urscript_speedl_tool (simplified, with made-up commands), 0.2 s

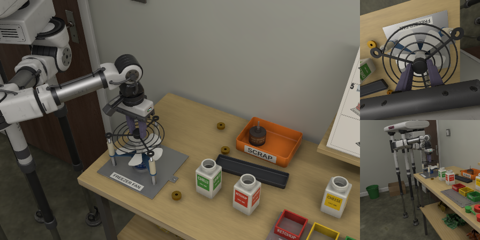R -167 850 963, 0 100 0, -84 0 54, 30. Base. Camera 998, -3 64 76, 100 5 0

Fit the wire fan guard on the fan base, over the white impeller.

speedl(in_tool([-0.003, 0.005, 0.048, 0.00, 0.00, 0.00]), a=5)
rq_move(254)
set_base([0.000, 0.000, 0.00])
